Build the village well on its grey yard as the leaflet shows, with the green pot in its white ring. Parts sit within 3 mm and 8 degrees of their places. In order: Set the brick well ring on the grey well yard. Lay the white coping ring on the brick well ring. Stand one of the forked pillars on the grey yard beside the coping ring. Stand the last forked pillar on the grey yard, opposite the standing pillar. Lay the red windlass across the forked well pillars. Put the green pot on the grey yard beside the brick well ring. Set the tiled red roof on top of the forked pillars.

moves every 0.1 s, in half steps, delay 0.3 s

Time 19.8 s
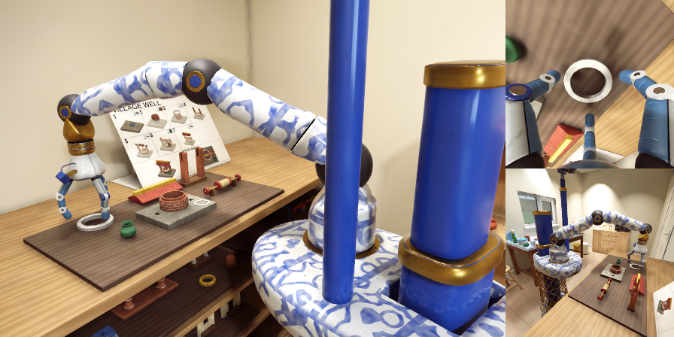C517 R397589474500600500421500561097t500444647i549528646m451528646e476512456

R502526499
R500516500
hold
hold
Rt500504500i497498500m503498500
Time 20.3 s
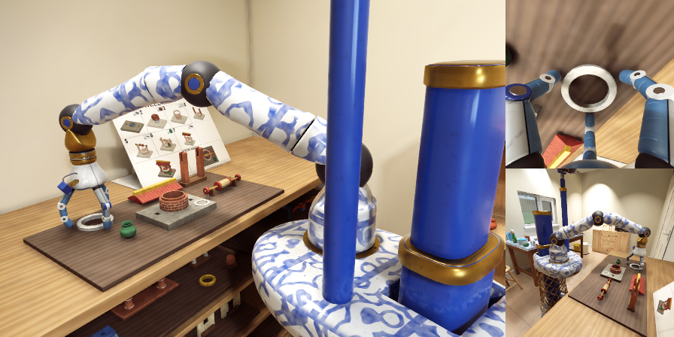C517 R398595473500600500421500561097t500443647i549528646m451528646e475513456

Rt500506500i495497500m505497500
hold
Ri495497500m505497500
Rt500504500i495497500m504497500
Rt500499500m500499500
Ri495498500
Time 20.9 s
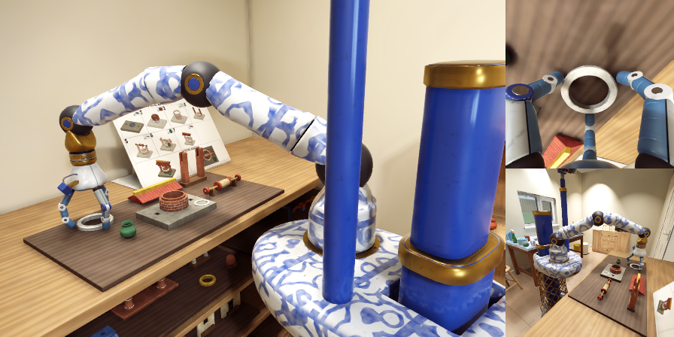C517 R398595473500600500421500561088t500448647i545526646m455526646e475513456

Rt500503500i496498500m504497500
Rt500510499i490494499m512493499
R501500502t500515498i483490497m519490497
Rt500515498i482490497m519489497
hold
hold
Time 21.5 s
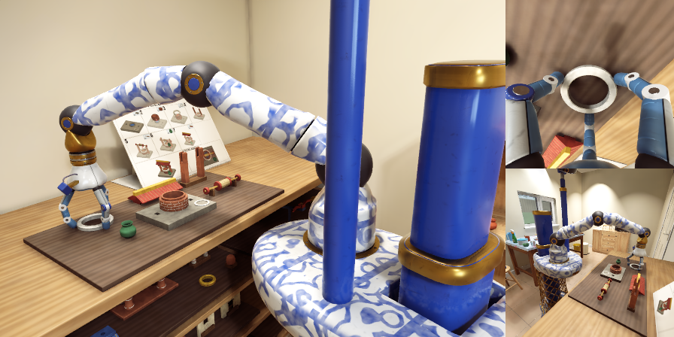C517 R398595473500600500421500561083t500449647i542524646m456525646e475513456

R510484502
R522466507
R547454515
R572450522
R589452529
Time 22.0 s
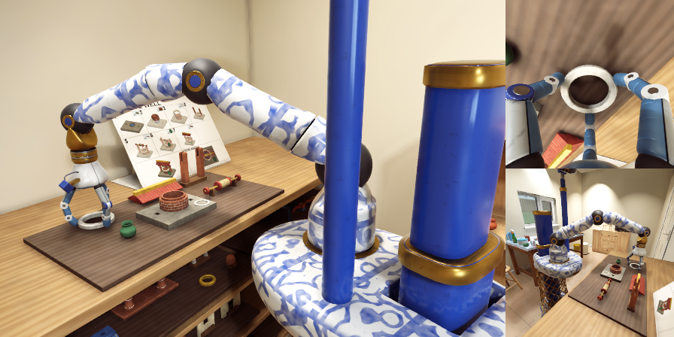C517 R399593474500600500421500561082t500450646i541523646m458525646e476512456

R594460532
R597468533
R600474533
R600482533
R596490531
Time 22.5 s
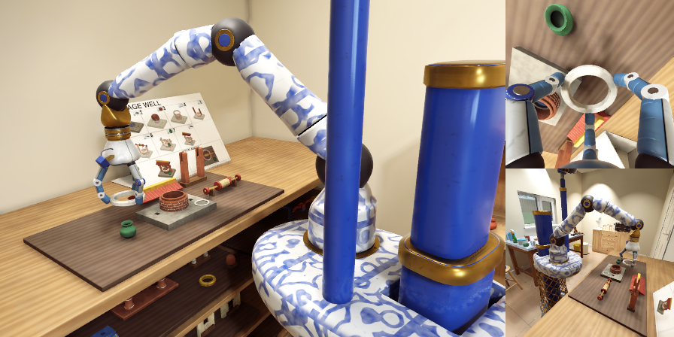C517 R420581481499600501421499561081t500450646i541523646m458525646e492492458

R572504522
R544514515
R521512509499500498500
hold
hold
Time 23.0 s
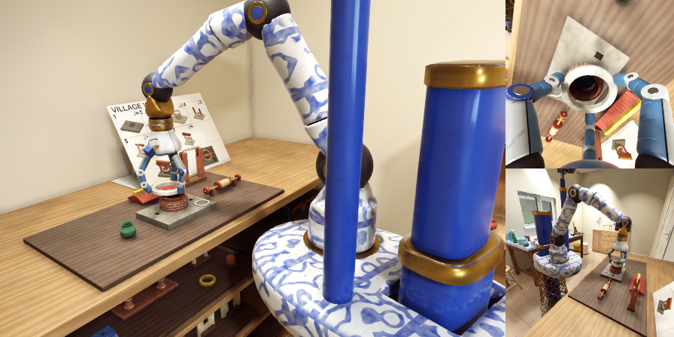C517 R444579488499600501421499561081t500450646i541523646m458525646e509480457

Ri482492497m517488497
R500500500
R500506500
R500512497500500497500
R502516499
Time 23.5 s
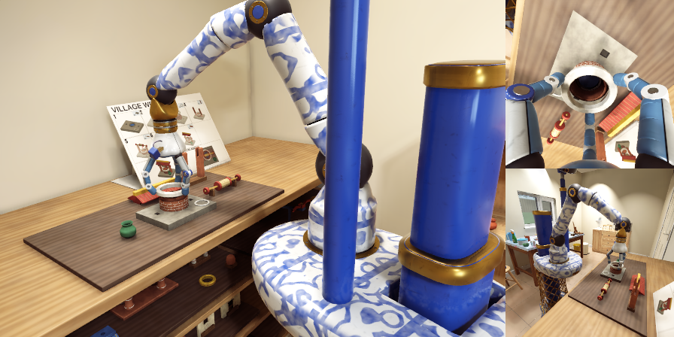C517 R445580489500600500421500561081t500450646i541524646m457524646e510480457

R500516500
Ri483490496m519490496
hold
hold
Rt500511499i487493498m514492498
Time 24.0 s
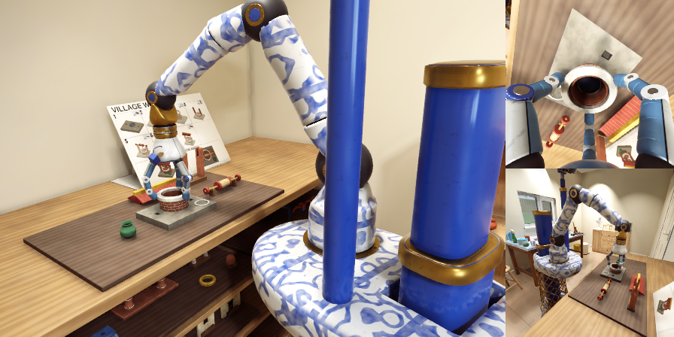C517 R445584489501600500421501561081t500450646i540524646m457524646e509481458

Rt500504500i496498500m505497500
Rt500499500i500501500m499500500
Rt500499500i501501500
Rt500498500i501501500m499501500
Rt500498500i502501500m498501500
Rt500495500i506503500m496503500
Rt500496500i506503500
R500500500t500498500m498502500
hold
Ri501500500
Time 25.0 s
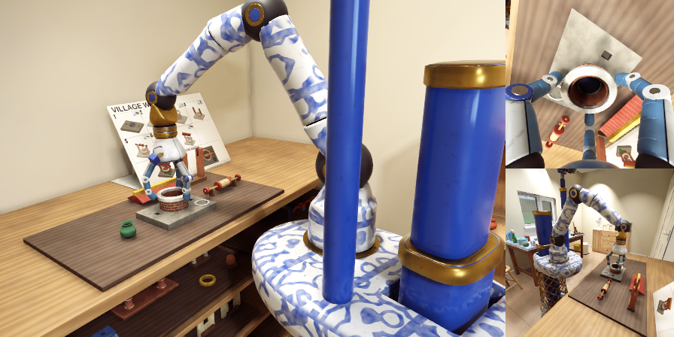C517 R445584489501600500421501561089t500446647i543526646m454526646e509481458

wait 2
R501484502
R501468507t500503500i497498500m503498500
R498454528t500508500i492496500m507496500
R496448554t500511500i489494500m511494500
R496452575498500501500t500510500i489494500m511494500
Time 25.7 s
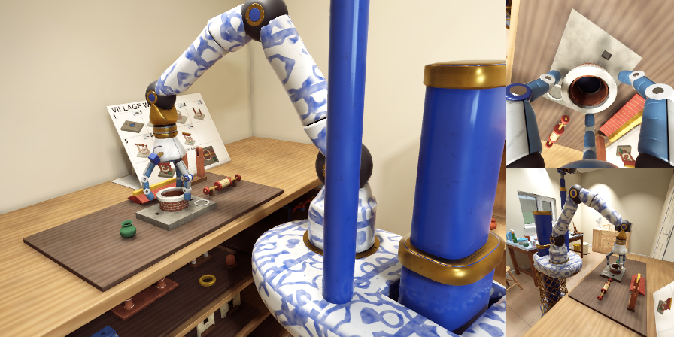C517 R445583489501600500421501561095t500444647i548528646m452528646e509481458

R498458586t500511500i490494500m510494500
R497464592t500511500i490494500m510494500
R496470593t500512500i490494500m510494500
R496476596t500512500i490494500m510494500
R497482598t500503500i499499500m501499500
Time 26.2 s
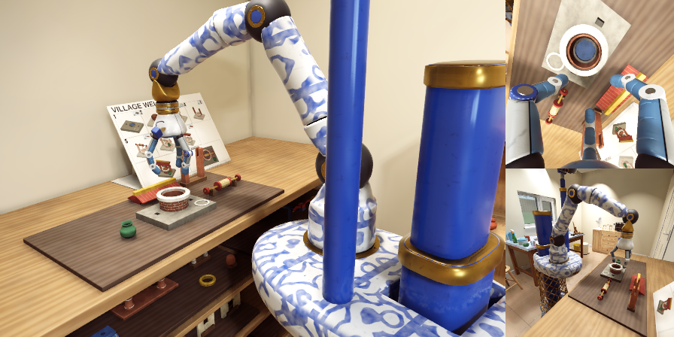C517 R445570504500600499421501561069t500457647i536521647m464521647e510482463

R496488593t500509497i489494496m511494496
R496494588t500502500i498499500m502499500
R497508566t500504500i497498500m503498500
R498516541i499499501m501500501
R500510518t500513495i484491493m516491493
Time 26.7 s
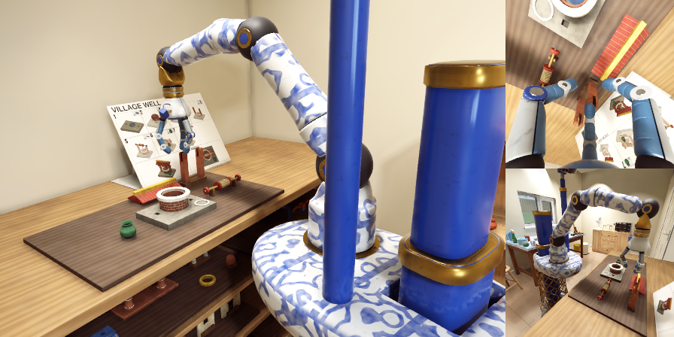C517 R444563530501600499421501561043t500470646i525515646m474515646e504493477

Rt500501501i500500501m500500501
R500500500t500504499i495497499m505497499
Rt500494503i508504504m493504504
hold
hold
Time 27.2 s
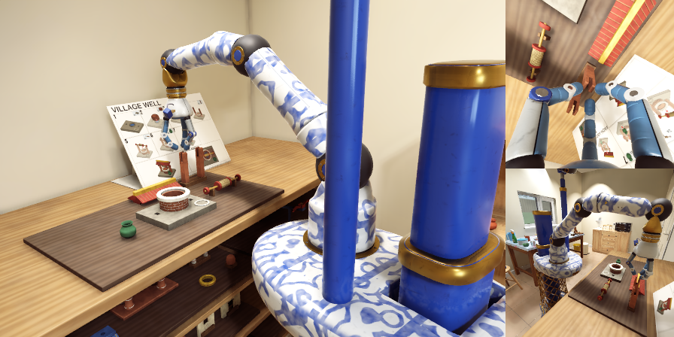C517 R444565540500600500421501561019t500481644i514508643m485509643e502500483

hold
R500502500
R502514499
R503528497501498502500
R503540497
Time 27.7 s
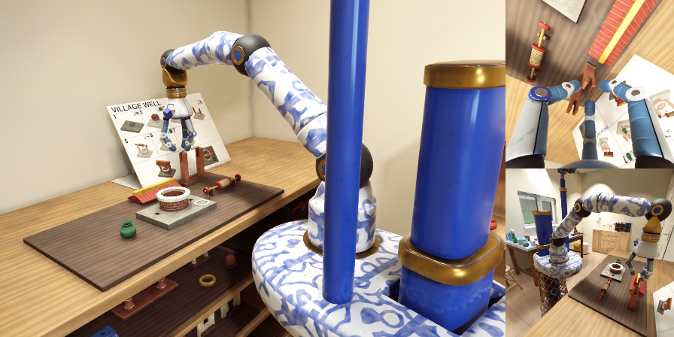C517 R444565540500600500421500561033t500475647i521512647m479512647e502500483

R502548499
R500546500
R500534500
R502516499
hold
